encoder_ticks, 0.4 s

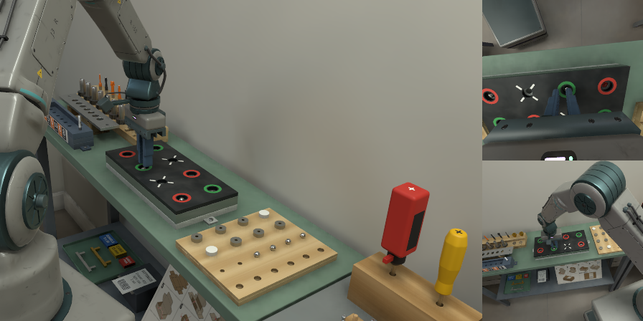R joints -38 42 -11 95 11 44 36, 530 279 67, 0 0 -100, 23 97 0, 13. Torso joints 531. Base. Camera -146 -526 552, 72 56 -42, 63 -77 6
1611,2525,1923,3134,2170,2545,2455,13,531,0,0,2048

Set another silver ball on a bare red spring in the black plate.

1693,2451,1923,3261,2164,2493,2363,26,531,0,0,2048
